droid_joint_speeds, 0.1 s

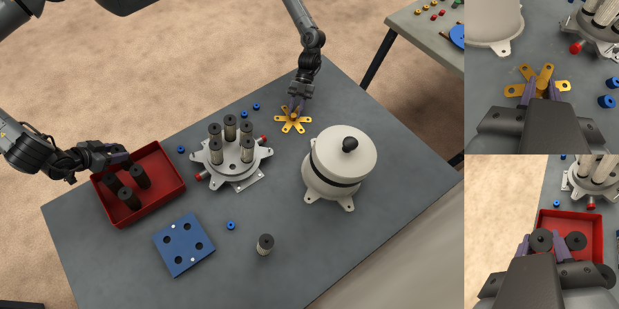R joints 24 80 -45 102 -69 31 4, 323 -349 162, -15 69 -71, 98 22 1, 43. L joints 16 48 -37 77 -39 14 26, 515 266 30, 44 -69 -57, -84 -54 0, 25. Torso joints 484. Base. Camera 913 -360 994, -38 30 -88, 63 78 -1

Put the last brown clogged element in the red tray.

[-0.06, -0.21, -0.13, -0.29, 0.04, -0.11, -0.24, 0.65, 0.00, 0.00, 0.00, 0.00, 0.00, 0.00, 0.00, 1.00, 0.000, 0.000, 0.000, 0.00]
